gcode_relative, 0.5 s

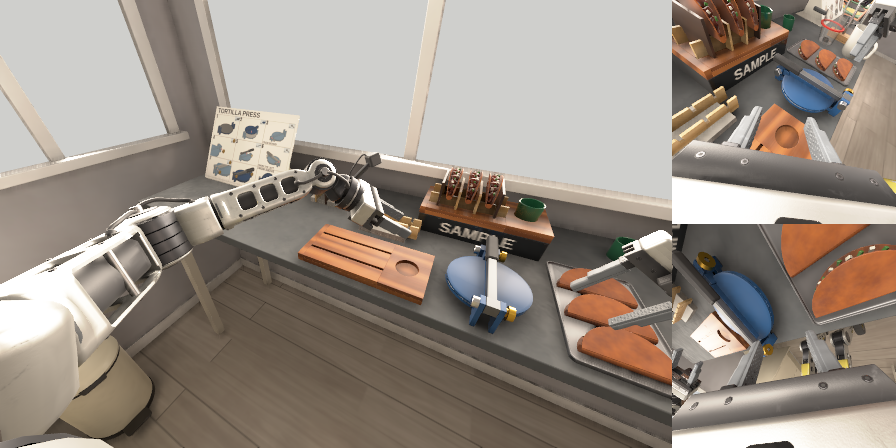R 529 -246 109, 1 49 -87, -39 -80 -45, 60. L 590 92 132, 35 -78 -53, -91 -41 0, 60. Base. Head 24 34. Camera 121 36 437, 75 34 -56, 41 -91 0

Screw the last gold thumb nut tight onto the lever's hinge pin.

T1 G91 G1 X16.5 Y-31.8 Z26.8 A-11.5 B-30.3 C31.1 S60.1
